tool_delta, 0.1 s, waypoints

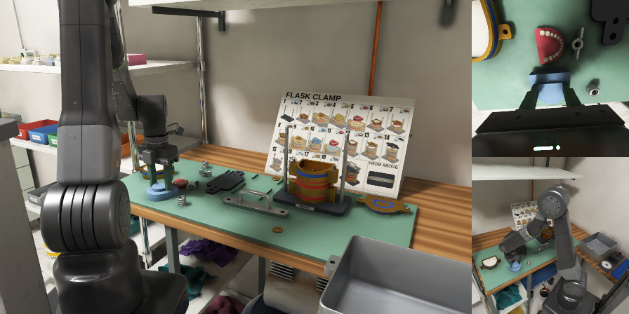R -226 403 924, 0 100 -1, 86 0 -50, 47. Base. Camera 448, -1 33 94, 100 2 0

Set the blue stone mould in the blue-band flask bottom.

R500500484500500501490 B500499500
